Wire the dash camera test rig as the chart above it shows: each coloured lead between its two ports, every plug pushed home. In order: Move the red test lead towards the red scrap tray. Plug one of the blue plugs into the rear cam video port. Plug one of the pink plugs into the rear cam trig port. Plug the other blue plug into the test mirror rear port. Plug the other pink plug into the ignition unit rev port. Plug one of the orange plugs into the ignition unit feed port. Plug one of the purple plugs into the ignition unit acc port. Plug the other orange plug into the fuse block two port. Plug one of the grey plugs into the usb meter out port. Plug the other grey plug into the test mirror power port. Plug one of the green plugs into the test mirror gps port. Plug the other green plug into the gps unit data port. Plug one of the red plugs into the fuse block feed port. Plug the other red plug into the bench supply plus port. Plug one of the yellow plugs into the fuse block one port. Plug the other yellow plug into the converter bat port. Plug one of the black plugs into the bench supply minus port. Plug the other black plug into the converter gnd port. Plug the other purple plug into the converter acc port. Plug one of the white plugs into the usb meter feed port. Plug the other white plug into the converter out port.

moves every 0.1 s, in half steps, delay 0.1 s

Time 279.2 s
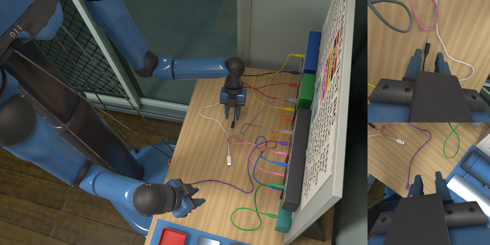C561 R474732308542588523548500412028e384715326 L505780398491594467403499524031e432714427

L501534497
L500526500
L498522501
L498512501
L500504500
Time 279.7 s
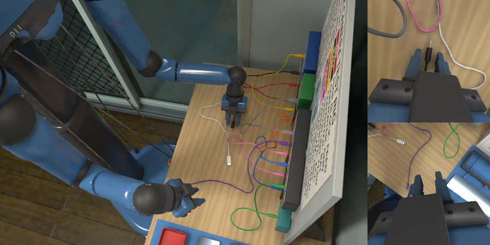C561 R473732308542588523548500412028e384715326 L505788397491594467403499525031e433714426

hold
hold
L500498500500500500469
hold
hold
hold
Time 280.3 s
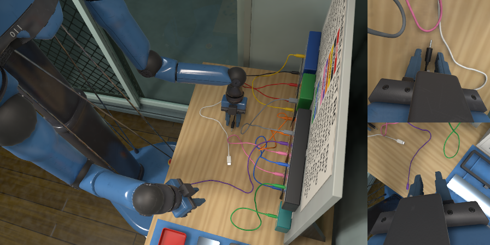C561 R473732308542588523548500412028e384715326 L505789397491594467403499525024e433714426

hold
hold
hold
hold
L500478500
L498452501500498500500
